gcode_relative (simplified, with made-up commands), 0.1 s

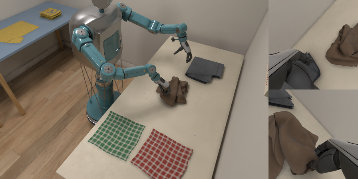R 622 -88 853, 0 1 -100, 98 18 0, 0, tips 16 53 121, 21 70 124, 4 66 124. L 629 217 972, -26 2 -97, -96 7 26, 96, tips 15 12 123, 21 -106 124, 4 -106 125. Base. Camera 927 -1041 1852, -35 61 -71, 87 50 0

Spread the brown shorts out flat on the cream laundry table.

T1 G91 G1 X-2.4 Y-5.0 Z10.0 A0.0 B0.0 C0.0 S0.0
